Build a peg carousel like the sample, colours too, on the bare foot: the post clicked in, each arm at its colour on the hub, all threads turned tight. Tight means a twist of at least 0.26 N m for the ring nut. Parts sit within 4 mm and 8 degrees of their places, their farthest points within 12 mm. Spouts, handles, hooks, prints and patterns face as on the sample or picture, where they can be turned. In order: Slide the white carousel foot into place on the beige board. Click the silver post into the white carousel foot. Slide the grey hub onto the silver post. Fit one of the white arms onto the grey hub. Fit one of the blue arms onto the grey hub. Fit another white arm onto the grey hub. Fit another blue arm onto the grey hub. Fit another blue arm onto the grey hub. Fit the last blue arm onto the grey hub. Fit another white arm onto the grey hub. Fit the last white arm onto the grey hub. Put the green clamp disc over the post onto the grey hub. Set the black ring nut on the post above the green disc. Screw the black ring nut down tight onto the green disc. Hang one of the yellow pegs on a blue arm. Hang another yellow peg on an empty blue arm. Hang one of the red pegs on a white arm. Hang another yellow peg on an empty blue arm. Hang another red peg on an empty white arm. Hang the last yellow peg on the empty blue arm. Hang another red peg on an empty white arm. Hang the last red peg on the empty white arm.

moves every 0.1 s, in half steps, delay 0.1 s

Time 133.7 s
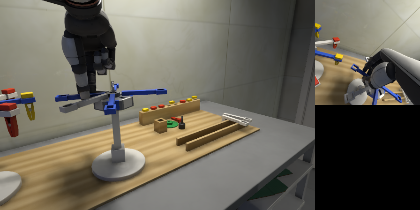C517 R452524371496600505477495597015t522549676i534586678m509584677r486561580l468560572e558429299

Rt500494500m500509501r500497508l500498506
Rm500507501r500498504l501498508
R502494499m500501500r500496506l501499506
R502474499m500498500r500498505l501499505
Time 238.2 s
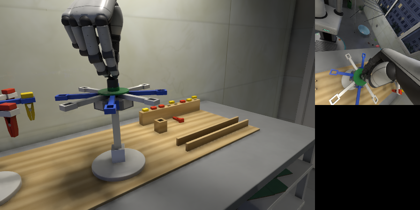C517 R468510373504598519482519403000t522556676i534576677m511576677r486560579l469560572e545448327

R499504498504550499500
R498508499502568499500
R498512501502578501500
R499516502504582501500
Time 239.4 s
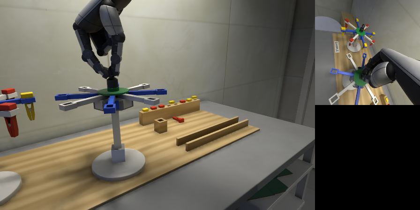C517 R467511374518598493406519527000t521555676i533575677m511575676r486560579l469560572e566428308

R506518502501566496500
R506520502500564494500
R506518500500562494500
R506518500500562494500
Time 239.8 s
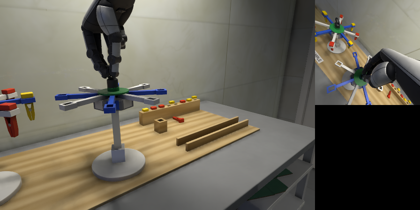C517 R467511375513598486429519568000t521555676i533575677m511575676r486560579l469560572e568426304

R506520500499562496500
R506520500499562496500
R507518498497562495500
R507520498497560495500
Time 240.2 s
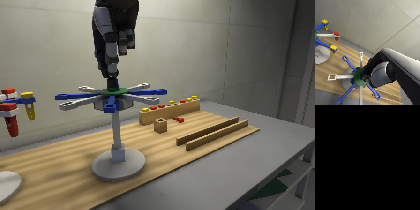C517 R468511375504598482468519593000t521556676i533574677m511575676r486560579l469560572e566426302

R506520495497554495500
R504520495495534494500
R503520497495512494500
hold
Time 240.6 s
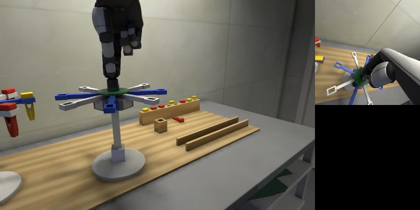C517 R468511375500598482492518598000t520556676i533574676m511575676r486560579l469560572e563427302

hold
R505520497495522496500
R505520497494546498500
R507520498494566498500
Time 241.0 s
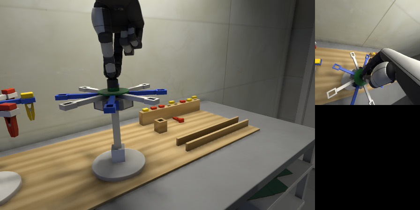C517 R468511375497598482508519598000t520555676i533573676m511575676r486560579l469560572e561428303

R507520496495576496500
R506520495495570496500
R506520495494556498500
R505520497494532498500
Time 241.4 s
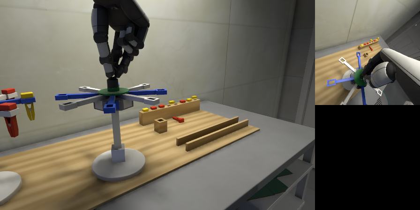C517 R469511375488598485553519583000t518555676i533571676m512577676r486560579l469560572e554432306

hold
hold
R503520497496522499500
R505520497496540501500
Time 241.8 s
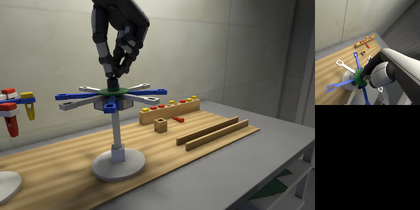C517 R469511375487598486561519577000t518555676i532571675m512578676r486560579l469560572e551434307

R505520497496546501500
R505520497496544501500t509539483i497489495m496481492r500501500
R503520497496530501500
hold
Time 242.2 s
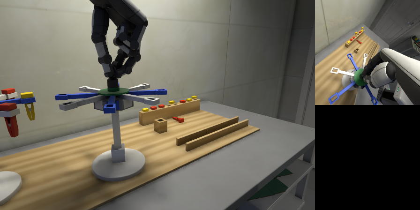C517 R469511375483598491580519557000t516555676i531569675m512579676r486561579l469560572e547437309

hold
R503520497496512501500
R503520497496522501500
R503520497496526501500
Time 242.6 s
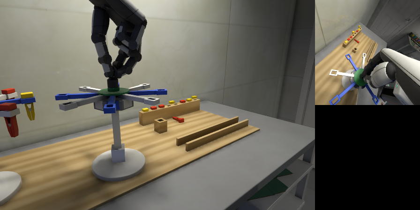C517 R469511375483598491584519551000t515555676i531569675m512580677r486561579l469560572e545439310

R503520497496526501500
hold
hold
R502520499497504503500
